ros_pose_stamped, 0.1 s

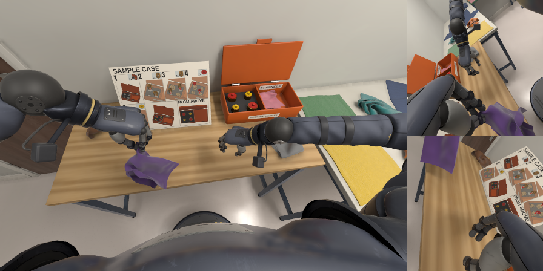R 375 -151 974, 0 0 -100, 58 82 0, 34, tips 15 22 124, 24 71 126, 6 71 125, -10 40 66, -22 39 59. L 345 129 1148, 0 0 -100, -9 100 0, 0, tips 17 -33 124, 25 -48 125, 6 -46 125, -10 -43 56, -22 -42 51. Base. Head -8 58. Camera 118 -10 1527, 52 -7 -85, -14 -99 0
right_pose: {position: {x: 0.3754, y: -0.1507, z: 0.9737}, orientation: {x: -0.304, y: -0.953, z: -0.001, w: 0.000}}
right_gripper: {position: 0.0342}
right_thumb: {thumb_x: 0.0148, thumb_y: 0.0222, thumb_z: 0.1243}
right_index: {index_x: 0.0240, index_y: 0.0714, index_z: 0.1257}
right_middle: {middle_x: 0.0065, middle_y: 0.0714, middle_z: 0.1253}
right_ring: {ring_x: -0.0098, ring_y: 0.0399, ring_z: 0.0658}
right_little: {little_x: -0.0217, little_y: 0.0395, little_z: 0.0592}
left_pose: {position: {x: 0.3448, y: 0.1294, z: 1.1479}, orientation: {x: -0.043, y: 0.999, z: -0.002, w: 0.002}}
left_gripper: {position: 0.0000}
left_thumb: {thumb_x: 0.0168, thumb_y: -0.0333, thumb_z: 0.1244}
left_index: {index_x: 0.0249, index_y: -0.0484, index_z: 0.1252}
left_middle: {middle_x: 0.0061, middle_y: -0.0461, middle_z: 0.1249}
left_ring: {ring_x: -0.0098, ring_y: -0.0429, ring_z: 0.0558}
left_little: {little_x: -0.0217, little_y: -0.0422, little_z: 0.0511}
base: {forward: 0.0000, left: 0.0000, turn_left: 0.000}
head: {pan: -0.139, tilt: 1.013}

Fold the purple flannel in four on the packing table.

right_pose: {position: {x: 0.3758, y: -0.1454, z: 0.9736}, orientation: {x: -0.308, y: -0.951, z: -0.008, w: 0.015}}
right_gripper: {position: 0.0375}
right_thumb: {thumb_x: 0.0148, thumb_y: 0.0192, thumb_z: 0.1243}
right_index: {index_x: 0.0240, index_y: 0.0743, index_z: 0.1257}
right_middle: {middle_x: 0.0065, middle_y: 0.0744, middle_z: 0.1252}
right_ring: {ring_x: -0.0099, ring_y: 0.0403, ring_z: 0.0654}
right_little: {little_x: -0.0215, little_y: 0.0395, little_z: 0.0593}
left_pose: {position: {x: 0.3445, y: 0.1295, z: 1.1480}, orientation: {x: -0.042, y: 0.999, z: -0.002, w: 0.001}}
left_thumb: {thumb_x: 0.0206, thumb_y: -0.0768, thumb_z: 0.1011}
left_index: {index_x: 0.0165, index_y: -0.0282, index_z: 0.1140}
left_middle: {middle_x: 0.0033, middle_y: -0.0275, middle_z: 0.1117}
left_ring: {ring_x: -0.0101, ring_y: -0.0424, ring_z: 0.0559}
left_little: {little_x: -0.0212, little_y: -0.0417, little_z: 0.0512}
